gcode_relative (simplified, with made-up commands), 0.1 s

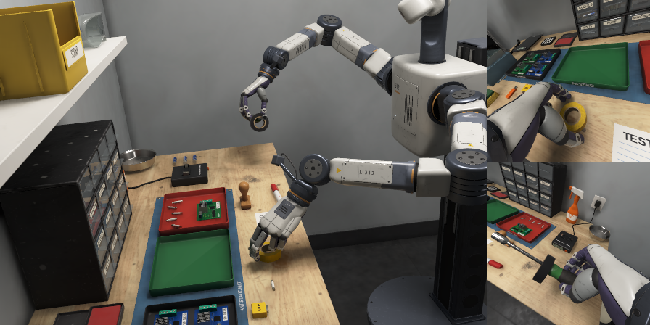R 570 -209 166, 0 40 -92, 100 4 2, 24, tips 15 27 124, 21 65 126, 4 67 125, -13 67 122, -27 62 109. L 652 378 29, 17 -25 -95, -81 -58 0, 78, tips 15 0 125, 24 -93 126, 6 -94 126, -10 -41 66, -21 -39 60. Base. Camera 798 1356 684, -10 -91 -40, -98 15 -9

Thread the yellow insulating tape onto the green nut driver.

T1 G91 G1 X0.0 Y0.0 Z0.0 A0.0 B0.0 C0.0 S9.9
T2 G91 G1 X-0.3 Y-0.5 Z-1.1
